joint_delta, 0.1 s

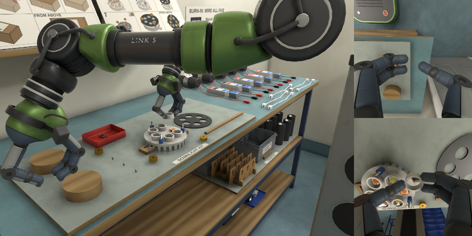R joints -11 5 72 41 -73 89, 466 -73 68, 0 0 -100, 2 -100 1, 24, tips 0 -21 129, 12 21 130, -12 20 130. L joints 28 -19 106 -36 -68 -115, 313 414 134, 0 0 -100, 8 100 0, 18, tips 0 18 130, 12 -17 130, -12 -17 131. Torso joints 834. Base. Camera -129 582 425, 60 -71 -38, -76 -65 0

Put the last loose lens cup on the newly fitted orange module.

R453451554499527542485t500504498i500497498m500497499 L499501499500500500499t500500499i500500500m500500500 B500500500
